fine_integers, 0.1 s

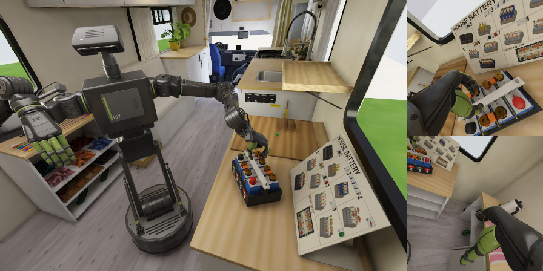R 381 -210 382, 0 -1 -100, 92 39 0, 96, tips 15 -12 123, 21 106 124, 4 106 125, -13 107 122, -28 104 102. L 525 460 179, 1 -3 -100, -29 -96 2, 32, tips 15 -23 125, 24 -72 127, 6 -66 124, -10 -40 66, -21 -39 60. Base. Camera 996 12 726, -76 33 -56, 43 90 -7
38055,-21036,38172,17300,26148,-80,9600,1498,-1206,12306,2110,10567,12423,396,10634,12532,-1253,10670,12162,-2814,10437,10222,52517,46044,17906,30851,-4489,208,3178,1501,-2257,12482,2373,-7230,12657,589,-6640,12364,-988,-3963,6618,-2113,-3882,5969,0,0,0

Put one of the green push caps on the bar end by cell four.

38058,-21041,38173,17299,26145,-77,9600,1492,-1200,12307,2112,10562,12425,393,10631,12533,-1256,10666,12164,-2816,10434,10224,52524,46042,17896,30851,-4487,210,6017,1501,711,12441,1814,-10209,12518,528,-4442,8735,-992,-3971,6613,-2086,-3873,5976,8,9,-1
